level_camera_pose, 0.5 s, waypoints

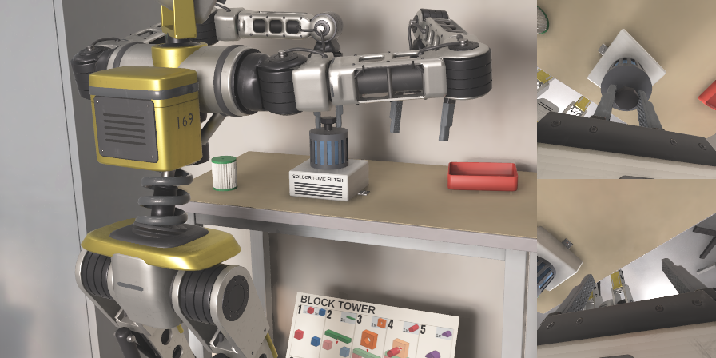R 287 354 1588, -13 99 -12, 68 0 -73, 110. L 118 364 1761, 0 100 0, 100 0 4, 34. Base. Camera 1373, -1 27 96, 100 4 0
R572588647487599488568500427110 L529591690500600500600500504034 B500500500

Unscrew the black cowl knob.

R572588647487598488568500426110 L530590690500600500540500592020
